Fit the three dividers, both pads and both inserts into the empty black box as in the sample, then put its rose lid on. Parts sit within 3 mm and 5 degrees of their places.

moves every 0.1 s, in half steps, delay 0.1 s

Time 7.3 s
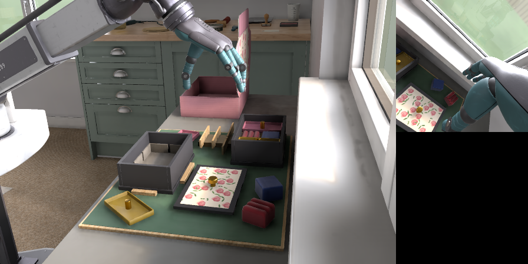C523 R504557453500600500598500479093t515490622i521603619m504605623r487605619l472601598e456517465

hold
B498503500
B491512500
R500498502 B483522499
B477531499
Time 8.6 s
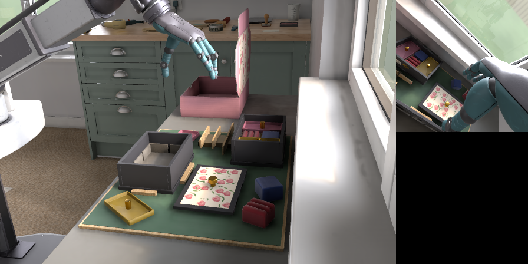C523 R492557478500600500598500479093t515490622i521603619m504605623r487605619l472601598e444518491

hold
R500500500
Rr500499500
Ri501500500m501500500r500482503l500494503
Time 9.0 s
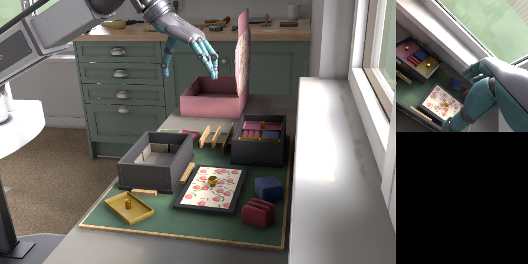C523 R492557478500600500598500479093t515490622i521603619m504605623r487605619l472601598e444517491

Ri502500500m502500500r501452496l501474507
Ri502500500r502438475l507445495
Rr503449462l509442475
Rr503473464l508460467
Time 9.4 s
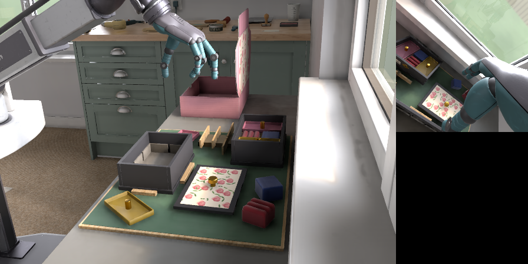C523 R492557478500600500598500479093t515490622i523603619m506605623r489548608l476560602e444517491

Rr501491483l504485479
Rr501498496
R502502500t500502500i500499501m500498500r500499495l502499495
R505506508t500505500i500496502m500495500
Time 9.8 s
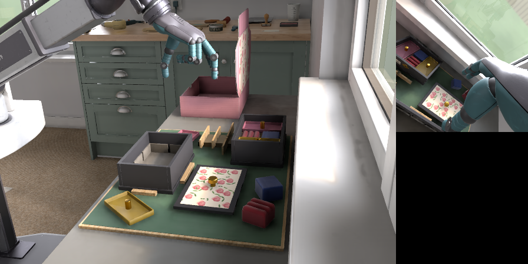C523 R492557478500600500598500479093t515490622i523603619m506605623r491532583l481534575e444517491

R507512517t500508500i500493502m500492500
R508516519t500510500i500491503m500490500
R508516521t500511500i500490502m500489500
R510518525t500511500i500492502m500489500
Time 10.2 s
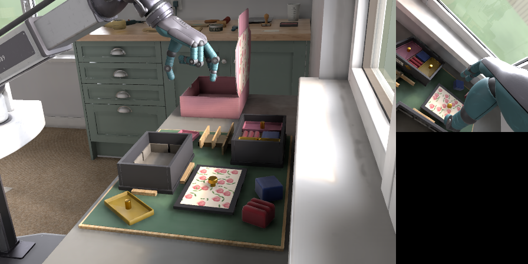C523 R493560482500600500598500479080t515500622i523595622m506595623r491532578l482533571e444519494

R510522529t500511500i500491501m501489500
R511524533500502500500t500509500i500491501m501489500
R513526535t500507500i500489500m500489500
R513526535t500505500i500490500m500489500
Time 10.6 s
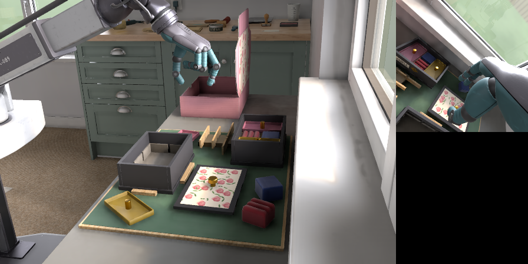C523 R495565489500600499598500478055t515512622i523583623m507581623r491532578l482533571e446523499

R513526537t500505500i500492500m500489500
R513526537t500506500i500492500m500489500
R513526535t500507500i500491500m500492500
R513526535502502500500t500507500i500492500m500494500
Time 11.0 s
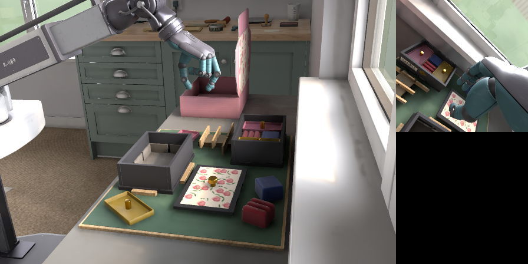C523 R498570497500600499598500478036t515519622i523572623m506567623r491532578l482533571e448528507

R513526535t500508500i500492500m500496500
R513526537t500509500
R513526537t500505500
R513526537t500505500
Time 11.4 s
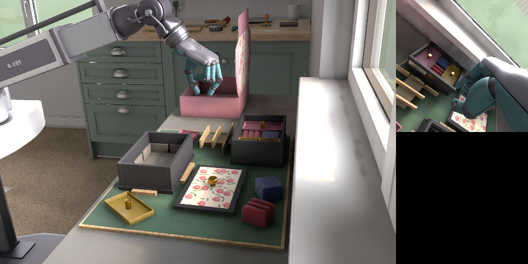C523 R500576505500600500597500477019t515529622i523563623m506562623r491532578l482533571e450533513

R513526535t500504498i500497499m500498499
R513526535t500509497i500495499m500495498r500499496l501499498
R511528533500502500500t499501500i501500500m500501500r500500499l501500500
R511530533i500502501m500502501l500500501
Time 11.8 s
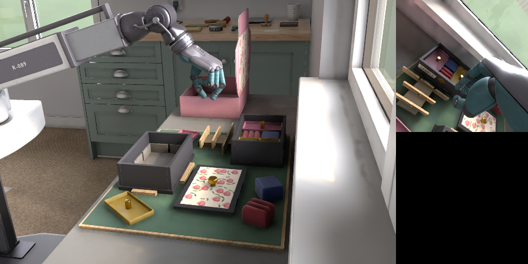C523 R503582513500600500597500477009t515535620i523559622m506559622r491531577l482532569e452538520

R513528533r500500501
R512530531
R510534527
R508534525
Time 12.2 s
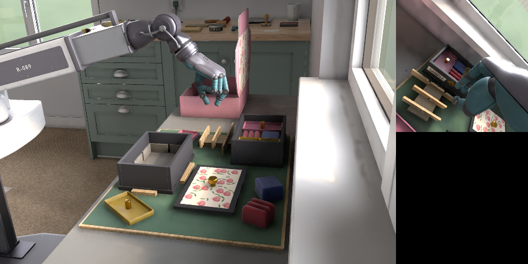C523 R505589520500600500597500476015t515533622i523562623m506562623r491531578l481532571e454544527

R508536523
R508536519
R505534516
R505528510
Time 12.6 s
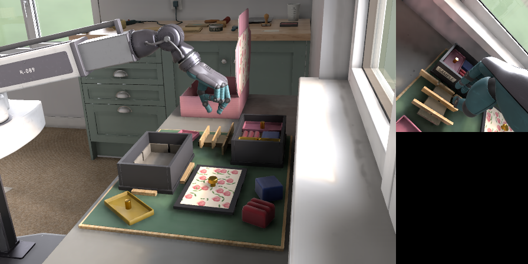C523 R507597525500600500597500476015t515533622i523562623m506562623r491531578l481532571e455550531

R502522504502502500500
R502522502
R502522502
R502514500
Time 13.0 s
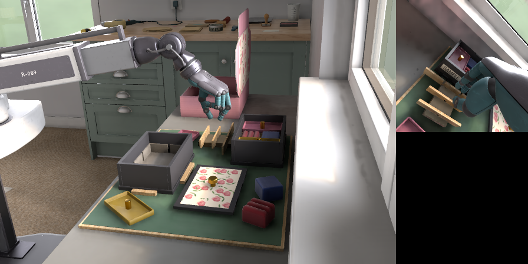C523 R507602527500600501597500475015t515533622i523562623m506562623r491531578l481532571e455555533

hold
R500500498
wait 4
R502500496
hold
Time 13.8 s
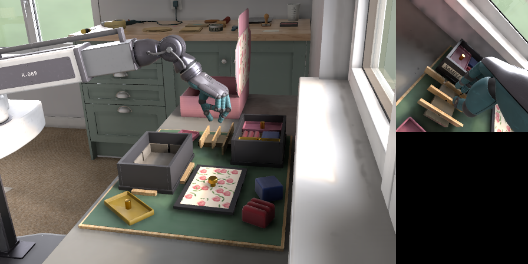C523 R508603527500600501597500475015t515533622i523562623m506562623r491531578l481532571e455556533

hold
hold
R498522500
R496544498500498500500
R498550498
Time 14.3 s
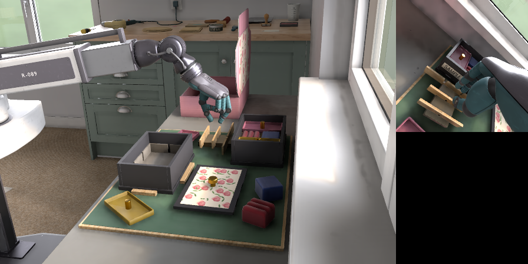C523 R507605527500600501597500475015t515533622i523562623m506562623r491531578l481532571e455558533

R498544498
R494532500
R488518501
R482508503
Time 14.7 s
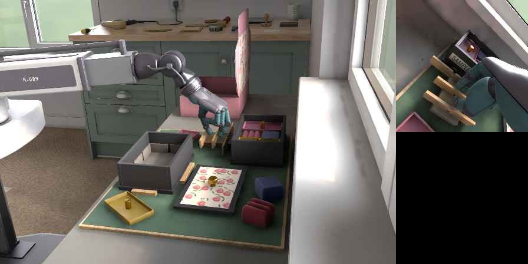C523 R506614527500600500597500476015t515533622i523562623m506562623r491531578l481532571e454566533

R478502504
R478500504
R480498504
R492486501
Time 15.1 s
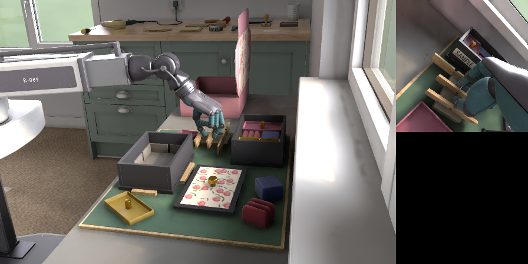C523 R502615528500600500597500476015t515533622i523562623m506563623r491531578l481532571e450567534

R506474498
R525472492
R541476489
R545482488
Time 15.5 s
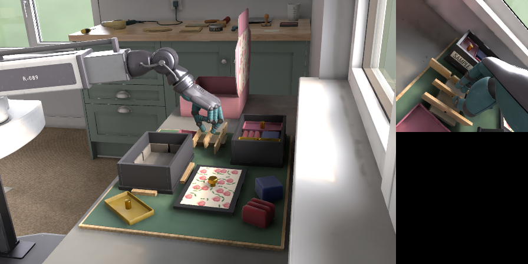C523 R503611528500600500597500476015t515533622i523562623m506562623r491531578l481532571e451563534

R539486489
R523492492
hold
hold
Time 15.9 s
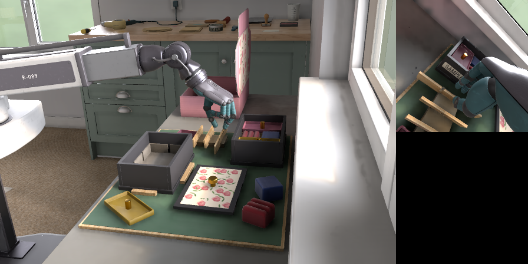C523 R511608526500600500597501476015t515533622i523562623m506562623r491531578l481532571e459560532

hold
R500514498
R500526498
R500530498500502500500
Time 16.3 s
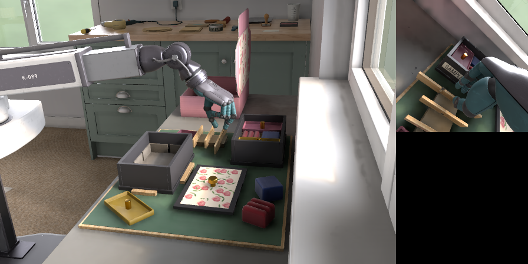C523 R511609526500600500597500476015t515533622i523562623m506562623r491531578l481532571e459561532

R500524498t500503500i500498500m500497500
R500516498t500506500i500495499m500494500
R500510498i500495499m500494500
Rt500505500i500496499m500494500
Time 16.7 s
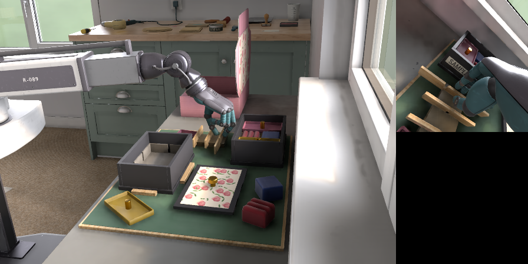C523 R511614526500600500597500475010t515535622i523560622m506560623r491531578l481532571e458565532

R502502500t500504500i500496499m500494500
Rt500499500m500499499
Rt500500499i500497499
Rt501506498i500501500m499495498l501500500
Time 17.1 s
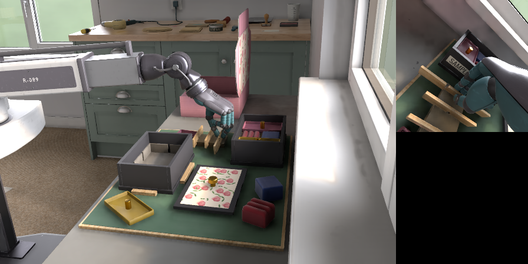C523 R511615526500600500597500475003t514538623i524556621m507555624r491531578l481532571e458566532

Rt502513496i499499500m499492498r500499497l501500498
Rt502517494i499496499m499490497r500499496l502499496
Rt502516493i499493498m499489495r500499496
R500500498t502515494r500499496l502500496
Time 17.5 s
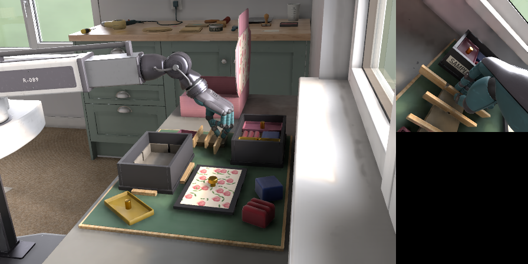C523 R511615526500600500597500475001t515540622i523556621m506555624r491531576l482532569e458566532

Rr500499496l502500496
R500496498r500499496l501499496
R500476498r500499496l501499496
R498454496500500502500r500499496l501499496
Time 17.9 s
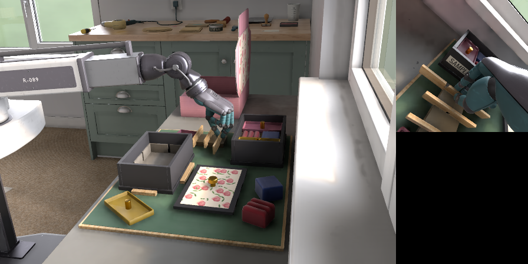C523 R511614526500600500597500475000t515539622i524555621m506554624r492530572l483531563e458566532

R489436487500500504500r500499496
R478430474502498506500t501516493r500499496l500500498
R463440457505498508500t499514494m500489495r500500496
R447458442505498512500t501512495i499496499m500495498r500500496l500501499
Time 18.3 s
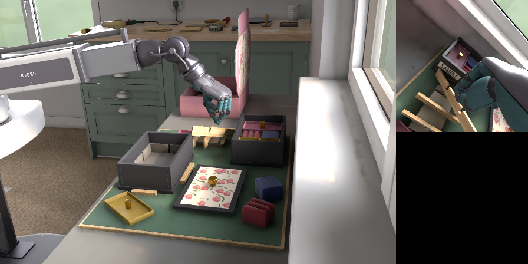C523 R508602523498600501597503476000t516544621i523553621m505549621r492528568l484530559e457555529

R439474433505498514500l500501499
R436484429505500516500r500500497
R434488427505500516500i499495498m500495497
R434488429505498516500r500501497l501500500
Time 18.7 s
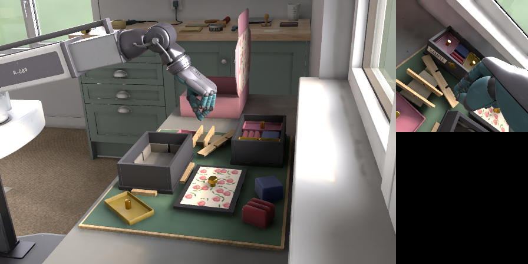C523 R495595510488599505597512477000t516545621i523553621m505549622r492528565l483531557e450547516

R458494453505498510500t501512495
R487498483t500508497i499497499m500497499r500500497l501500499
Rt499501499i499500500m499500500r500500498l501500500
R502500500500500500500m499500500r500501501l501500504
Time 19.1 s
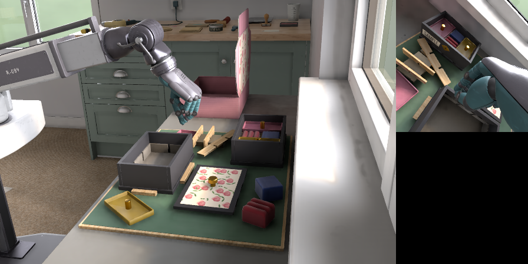C523 R485593500482598508596519479000t517545621i524553621m506549622r492529564l483531556e444545507

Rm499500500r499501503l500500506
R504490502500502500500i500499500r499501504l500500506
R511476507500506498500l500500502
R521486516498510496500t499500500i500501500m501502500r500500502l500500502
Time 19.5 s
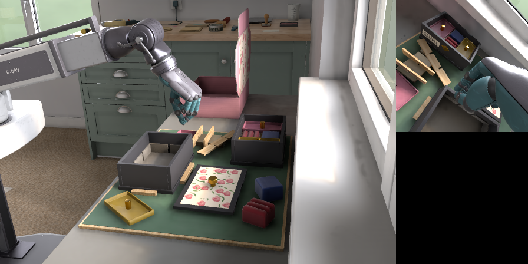C523 R486592500482598508596519478000t516544621i523554621m505550622r492529568l483531560e445544507

R532512528496516494500t499491501i501508501m501511501r500501503l500501504
R541530533495518492500t499482501i500512502m501518501l500501505
R543534535495520490500t499481501i500515501m500519500r500501503
R541534535495520490500r500501503l500500503
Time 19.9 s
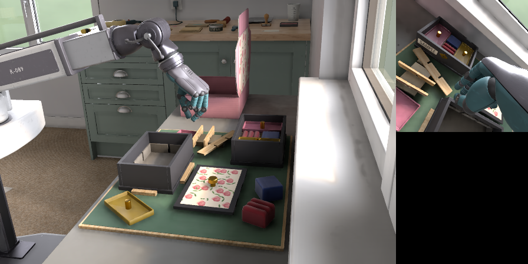C523 R492593506487599507593515468010t515536622i524561623m506560623r492530572l482531563e448545514

R541536537495520492500i500506500r500501503l500500502
R541536535495520492500r499501503l500501502
R541534533495520492500l500501502
R537530531495518492500r500500502l500501502
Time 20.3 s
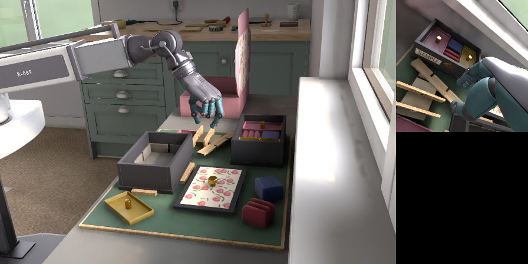C523 R501601513494600505588508453033t515524622i524572623m506572623r492532575l482532566e454553525

R534526527496516494500l500501502
R528524522496514496500
R523520518496512496500r500500501l500500503
R515512513498506496500
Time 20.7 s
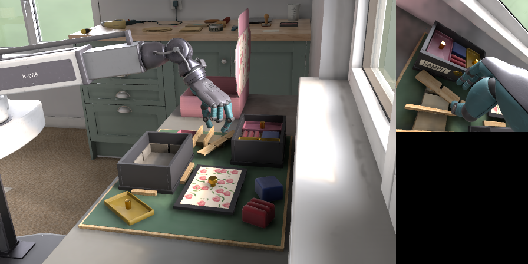C523 R509607520498600502582502442034t515523622i524572623m506572623r492532577l482533568e460559534

Rl500500501
Rl500500501
R500500498
hold
R502508498
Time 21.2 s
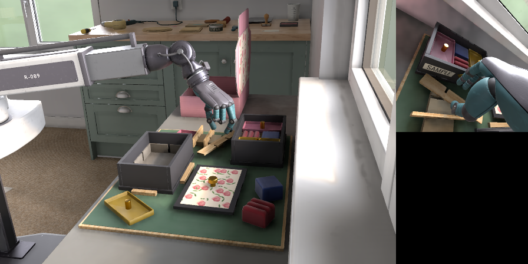C523 R511609521500600501580500440034t515523622i524572623m506572623r491532579l482532570e462561537

R502520496
R502526496
R502524498i500499500
R502520498t500504500i500496500m500497500
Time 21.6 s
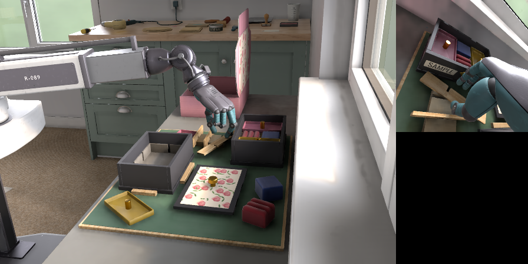C523 R511612521500600501580500440034t515523622i524572623m506572623r491532579l482532571e462564537

R502524498t500505500i500494500m501496500
R502516498500500502500t500505500i500494500m501496500
Rt500504500i500494500m500496500
Rt500504500i500494499m500496500
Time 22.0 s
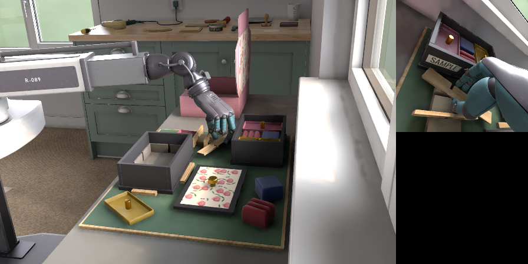C523 R511616521500600500580500440025t515527622i524566623m507567623r491532579l482532571e462567537

R502500498t500505500i500494499m500496500
Rt500499500i499500500m500496500
Rt501503499i499500500m499500500
Rt501508498i499498500m500499499r500499496l501499498
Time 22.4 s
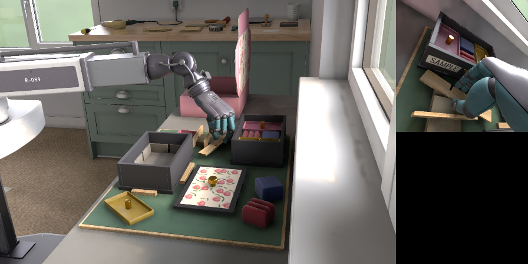C523 R511616521500600500580500440020t515528623i524562623m507564623r491532579l482532571e462567537

Rm500499499l501499496
Ri500497499m500497499r500499496
Rt500506498i500497499r500499496l501499496
Rr500499496l501500496
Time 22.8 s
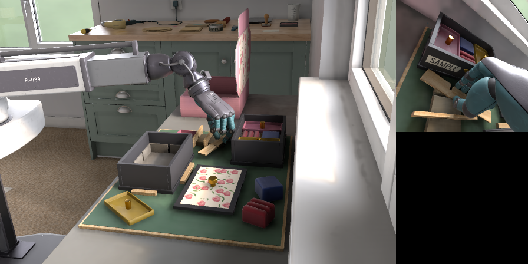C523 R511616521500600500580500440014t515534621i523562623m506563622r492531575l482531567e462567537

Rm500498500r500499496
Ri500499500r500499496l501500497
Rr500499496
hold
Rt500501500i500501500m500501500r500500499l501500501
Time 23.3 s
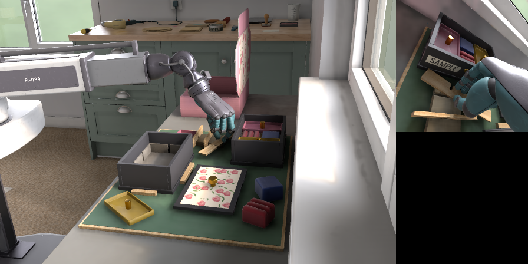C523 R511616521500600500580500440011t515535621i523560622m506561622r492529570l483531561e462567537

R500500500t500499500i500502500r500501503l500501504
Rt500494501i500507501m500506501r500500505l500501505
Rt500489501i501511501m500509501r500500505
R502500498t500490501i501510501m500511501r499501503l500500502
Rr499501503l499500502
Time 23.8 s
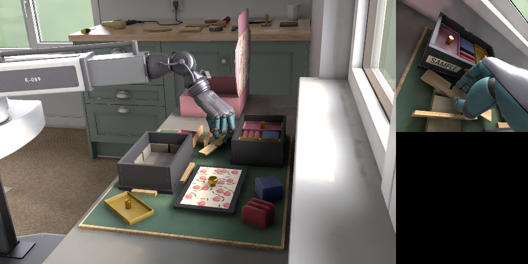C523 R511615521500600500580500440021t515530621i523566623m506566623r492529574l483532565e462567537

Ri500502500m500504500l499500502
Rr500501502l500501505
R502502498l500501504
R502504498l500501502
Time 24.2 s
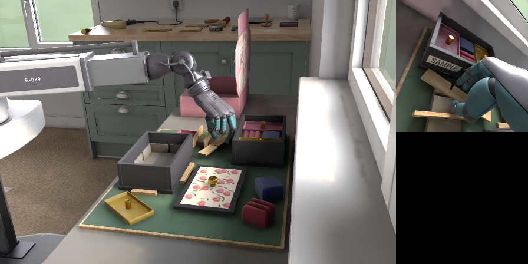C523 R511616521500600500580500440033t515524622i524572623m506571623r491531577l482532568e462567537

R500506498
R500506498l500500501
Ri500499500
Rt500503500i500495500m500496500
Rt500504500i500494500m500495500
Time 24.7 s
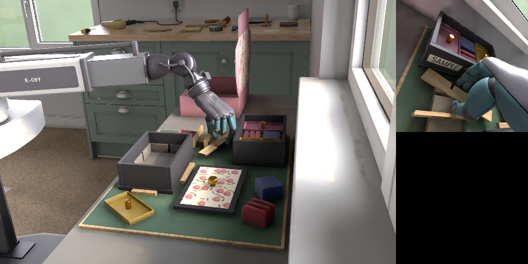C523 R511616521500600500580500440033t515524622i524572623m506573623r491531578l482532570e462567537

Ri500494500m500495500
Rt500504500i500494499m500495500
Rt500504500i500494499m500495500
Rt500504500i500495499m500495500
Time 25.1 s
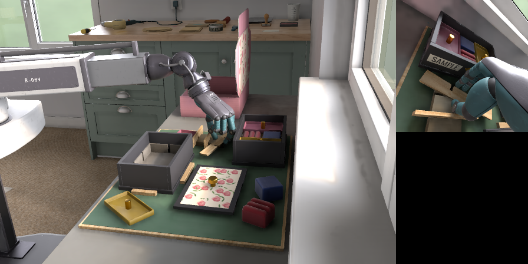C523 R511616521500600501580501440025t515526622i524564623m506567623r491531578l482532571e462567537

Rt500499500i500501500m500495500
Rt500503499m500499499r500500499l501500500
Rt500507498i499500500m500498499r500499496l501500497
Rl502499496
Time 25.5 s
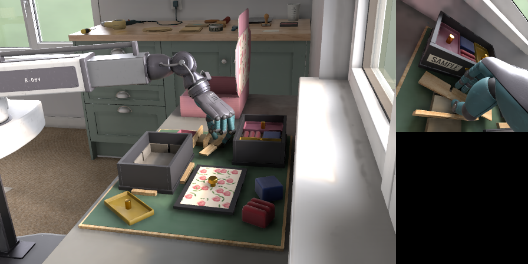C523 R511616521500600501580500440022t515526622i524563622m506563623r491531578l482532571e462567537

Rr500499496
Ri500498500m500497499r500499496l501499496
Rr500499496
Rr500499496l501500497
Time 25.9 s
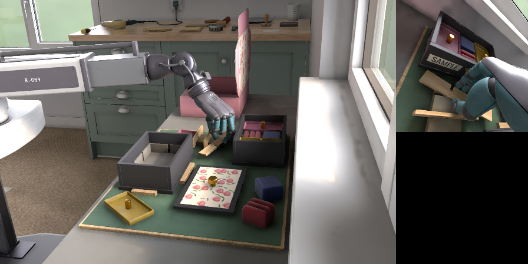C523 R511616521500600500580500440021t515528621i523563623m506564623r492530574l483531566e462567537

Rr500499496l501500498
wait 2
Rr500500497l501500499
hold
R502502498
R500500498
R500496498
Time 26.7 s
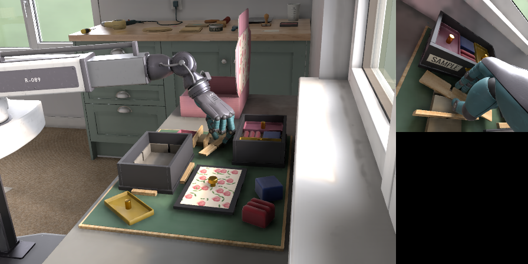C523 R511616521500600500580500440020t515528621i524562623m506564623r492529569l483530561e462567537

R500492500
R500486500t501504499i500498499m500497499
R498480498t500503500
R498474498t500502500i500499500
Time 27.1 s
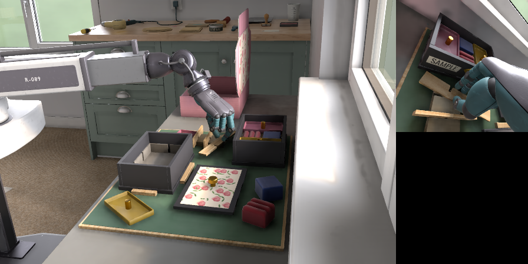C523 R511614521500600500580500440013t515533620i523560622m506561622r492529569l483530561e462566537

R500472498t500498502m500499501r499502509l499502510
R502482500t500501502m500498501
Ri500498500m500497501
Rt500505500i500496499m500496500
